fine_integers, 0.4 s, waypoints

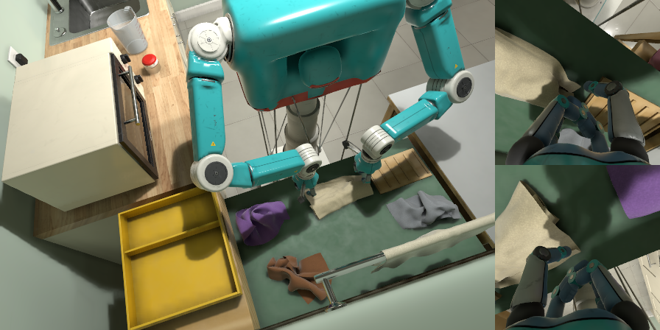R 285 -91 785, 0 1 -100, -96 -29 0, 29, tips 0 -21 123, -17 0 78, 0 21 123, 12 0 100. L 296 117 788, 0 1 -100, -97 23 0, 30, tips 0 22 123, -17 0 78, 0 -22 123, 12 0 99. Base. Camera 670 -264 1773, -48 0 -88, 25 96 -14
28455,-9142,78505,-25143,18711,63,2940,0,-2143,12303,-1653,0,7808,0,2137,12291,1236,0,9984,29614,11708,78802,-19493,24541,35,3006,0,2184,12285,-1701,0,7760,0,-2162,12316,1175,0,9873,0,0,0

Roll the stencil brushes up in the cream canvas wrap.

28614,-9020,78040,-24740,19254,88,2979,0,-2157,12246,-1758,0,7925,0,2171,12303,1832,0,8947,29820,11057,78374,-20249,23949,58,3024,0,2202,12290,-1734,0,7922,0,-2174,12312,1868,0,8805,27,1,5
